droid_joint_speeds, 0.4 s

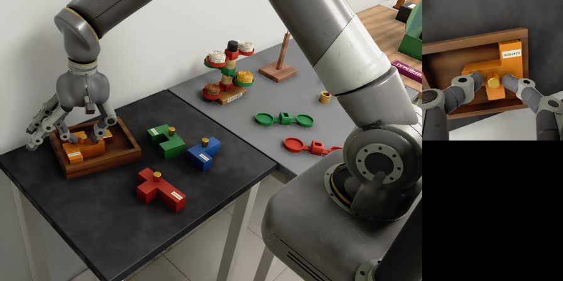R joints -12 43 10 90 -21 54 -54, 638 213 70, 1 4 -100, 43 90 4, 26, tips 0 -26 175, 30 114 166, 0 24 178, -30 114 166. Torso joints 742. Camera -71 608 706, 50 -61 -61, -70 -70 13

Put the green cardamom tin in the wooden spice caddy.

[0.03, -0.10, 0.00, 0.06, 0.01, 0.05, -0.01, 0.82, 0.000, 0.000, 0.000, 0.000, 0.014, -0.011, 0.000, 0.000, 0.000, 0.000, 0.014, -0.011, 0.000]
